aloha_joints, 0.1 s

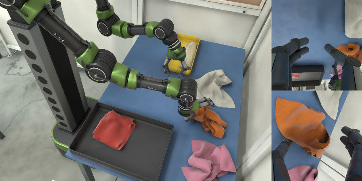R joints -8 35 52 4 -81 -37, 747 -54 62, 53 52 -68, 48 48 74, 108, tips 0 -63 146, 12 62 147, -12 62 147. L joints -13 6 106 -2 -66 -164, 571 91 117, 8 -17 -98, 100 0 8, 34, tips 0 26 146, 12 -25 146, -12 -25 146. Torso joints 663. Base. Camera 682 -713 892, -24 61 -75, 93 37 0
[-0.226, 0.110, 1.849, -0.031, -1.160, -2.863, 0.27, 0.000, 0.026, 0.146, 0.012, -0.025, 0.146, -0.012, -0.025, 0.146, -0.147, 0.613, 0.910, 0.073, -1.411, -0.644, 0.86, 0.000, -0.063, 0.146, 0.012, 0.062, 0.147, -0.012, 0.062, 0.147, 0.663, 0.000, 0.000, 0.000]

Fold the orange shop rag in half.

[-0.225, 0.110, 1.849, -0.031, -1.160, -2.863, 0.27, 0.000, 0.027, 0.145, 0.012, -0.026, 0.146, -0.012, -0.026, 0.146, -0.158, 0.584, 0.954, 0.075, -1.414, -0.570, 0.88, 0.000, -0.065, 0.145, 0.012, 0.062, 0.147, -0.012, 0.062, 0.147, 0.663, 0.000, 0.000, 0.000]
